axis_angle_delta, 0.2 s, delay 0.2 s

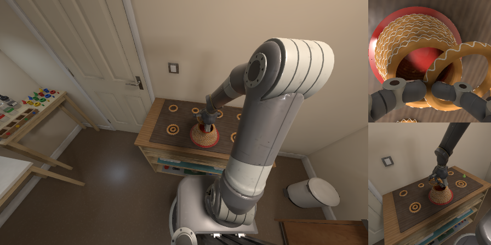R 537 2 173, 22 0 -98, 98 1 22, 5, tips 0 -16 158, 30 95 177, 0 12 161, -30 95 176. Base. Camera 14 156 872, 61 0 -79, 0 -100 0

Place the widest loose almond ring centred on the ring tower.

position: -4.2 -1.0 -0.8; rotation: -0.07 0.99 -0.15 0.5; gripper: 0.0; thumb: 0.0 0.4 -0.1; index: 0.0 0.1 -0.1; middle: 0.0 -0.6 -0.4; ring: 0.0 0.0 0.0
base: 0.0 0.0 0.0
